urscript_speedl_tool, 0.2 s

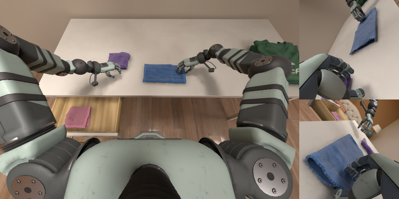R 218 568 451, -21 98 0, -98 -21 0, 36, tips 13 15 104, 17 64 105, 3 64 105, -11 64 102. L -203 538 406, 21 97 14, -79 25 -55, 34, tips 13 -16 104, 17 -63 105, 4 -63 105, -10 -63 102. Base. Head 0 66. Camera 1397, 0 91 40, 100 0 0

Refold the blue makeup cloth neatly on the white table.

speedl(in_tool([-0.008, -0.033, -0.057, 0.18, -0.04, 0.21]), a=5) # right
rq_move(140) # right
set_thumb([0.000, 0.000, 0.000]) # right
set_index([0.000, 0.000, 0.000]) # right
set_middle([0.000, 0.000, 0.000]) # right
set_ring([0.000, 0.000, 0.000]) # right
speedl(in_tool([0.000, 0.000, 0.000, 0.00, 0.00, 0.00]), a=5) # left
rq_move(147) # left
set_thumb([0.000, 0.000, 0.000]) # left
set_index([0.000, 0.000, 0.000]) # left
set_middle([0.000, 0.000, 0.000]) # left
set_ring([0.000, 0.000, 0.000]) # left
set_base([0.000, 0.000, 0.00])
set_head([0.00, 0.00])
